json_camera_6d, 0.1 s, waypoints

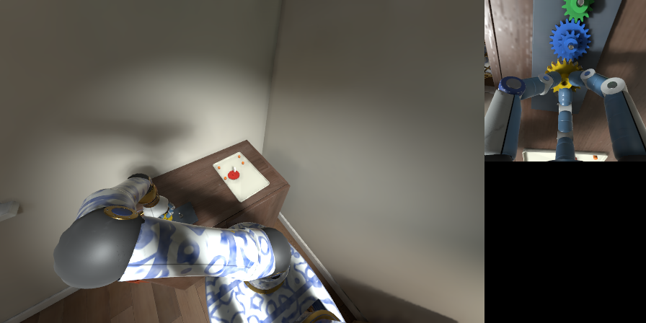R -333 242 696, -3 67 74, -21 -73 65, 11, tips 0 -15 145, 12 7 145, -11 6 144. Base. Camera 754, 0 -66 -75
{"arm": {"position": [-0.333, 0.242, 0.696], "rotation": [-0.976, 0.140, -0.165, -0.214, -0.731, 0.648], "gripper": 0.011, "thumb": [0.000, -0.015, 0.145], "index": [0.012, 0.007, 0.145], "middle": [-0.011, 0.006, 0.144]}, "base": [0.000, 0.000, 0.000]}

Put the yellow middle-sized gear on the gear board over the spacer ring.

{"arm": {"position": [-0.334, 0.245, 0.702], "rotation": [-0.976, 0.139, -0.167, -0.215, -0.731, 0.648], "gripper": 0.011, "thumb": [0.000, 0.006, 0.132], "index": [-0.015, -0.011, 0.123], "middle": [0.014, -0.008, 0.126]}, "base": [0.000, 0.000, 0.000]}
